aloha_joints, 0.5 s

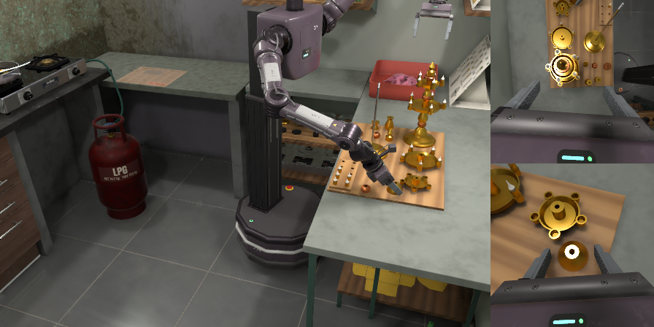R joints 51 46 -61 61 -43 5 -131, 669 -274 815, 50 45 -74, 67 -75 0, 74. L joints 143 28 -135 71 -73 62 -129, 571 205 1235, 6 -35 -93, -99 -17 0, 110. Torso joints 736. Base. Camera 1108 -1688 1763, -54 67 -51, 79 61 -4
[2.499, 0.491, -2.363, 1.242, -1.268, 1.082, -2.260, 1.00, 0.892, 0.802, -1.069, 1.067, -0.744, 0.091, -2.290, 0.67, 0.736, 0.000, 0.000, 0.000]

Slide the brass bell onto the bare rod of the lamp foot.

[2.498, 0.490, -2.364, 1.240, -1.267, 1.084, -2.260, 1.00, 0.892, 0.783, -1.077, 1.036, -0.732, 0.101, -2.302, 0.43, 0.736, 0.000, 0.000, 0.000]
